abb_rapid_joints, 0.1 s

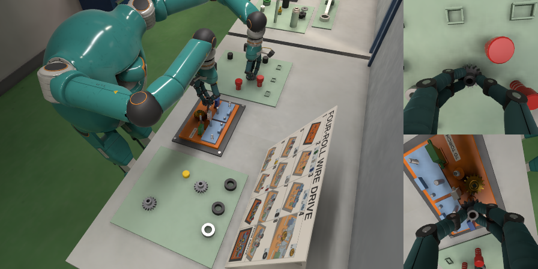R joints 111 33 -67 97 94 -96 -71, 437 36 90, 1 0 -100, -93 36 0, 10, tips 0 -13 144, 12 13 146, -12 14 146. L joints 92 76 -69 96 -86 86 -55, 522 310 26, -1 1 -100, -11 -99 -1, 15, tips 0 17 145, 12 -15 146, -12 -16 146. Torso joints 424. Base. Camera 768 -661 786, -31 57 -76, 91 41 -6
T_ROB_R: MoveAbsJ [110.6,33.3,-67.1,96.6,93.7,-96.5,-71.4], vmax, fine, tool0;
T_ROB_R: g_MoveTo 9.5;
T_ROB_R: Set_thumb [0.0,-13.2,144.2];
T_ROB_R: Set_index [11.5,12.9,145.6];
T_ROB_R: Set_middle [-11.5,13.9,145.8];
T_ROB_L: MoveAbsJ [92.4,76.4,-69.2,96.2,-86.4,86.1,-55.3], vmax, fine, tool0;
T_ROB_L: g_MoveTo 15.2;
T_ROB_L: Set_thumb [0.0,16.6,145.0];
T_ROB_L: Set_index [11.5,-15.4,146.4];
T_ROB_L: Set_middle [-11.5,-15.9,146.2];
Set_torso [423.9];
Set_base [0.0,0.0,0.0];

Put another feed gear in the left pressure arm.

T_ROB_R: MoveAbsJ [109.6,33.1,-67.7,96.9,92.6,-95.7,-71.9], vmax, fine, tool0;
T_ROB_R: g_MoveTo 0.0;
T_ROB_R: Set_thumb [0.0,-4.3,140.8];
T_ROB_R: Set_index [11.5,6.3,143.2];
T_ROB_R: Set_middle [-11.5,5.6,142.8];
T_ROB_L: MoveAbsJ [92.3,76.3,-69.3,96.1,-86.4,86.1,-55.3], vmax, fine, tool0;
T_ROB_L: g_MoveTo 16.8;
T_ROB_L: Set_thumb [0.0,17.2,145.1];
T_ROB_L: Set_index [11.5,-16.7,147.0];
T_ROB_L: Set_middle [-11.5,-15.8,146.2];
Set_base [0.0,-0.2,0.0];
